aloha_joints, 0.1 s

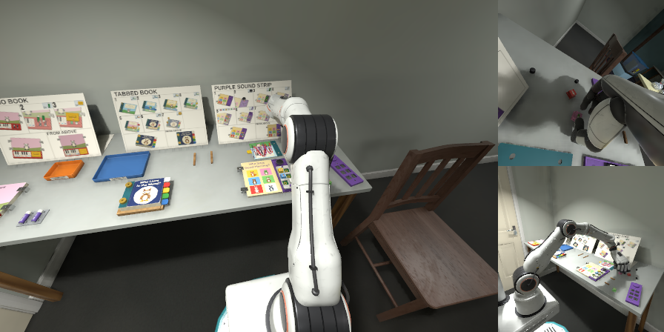R joints 9 40 73 -64 86 82, 697 -242 15, 0 0 -100, -21 -98 0, 10, tips 24 44 154, 25 89 157, 9 62 105, -14 58 94, -30 56 85. Torso joints 370. Base. Camera 22 140 639, 70 -13 -70, -19 -98 0
[0.165, 0.703, 1.277, -1.119, 1.509, 1.423, 0.07, 0.024, 0.044, 0.154, 0.025, 0.089, 0.157, 0.009, 0.062, 0.105, -0.014, 0.058, 0.094, -0.030, 0.056, 0.085, 0.370, 0.000, 0.000, 0.000]

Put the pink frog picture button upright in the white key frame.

[0.165, 0.711, 1.282, -1.117, 1.499, 1.435, 0.07, 0.024, 0.044, 0.154, 0.025, 0.089, 0.157, 0.009, 0.061, 0.105, -0.014, 0.058, 0.094, -0.030, 0.056, 0.085, 0.370, 0.000, 0.000, 0.000]
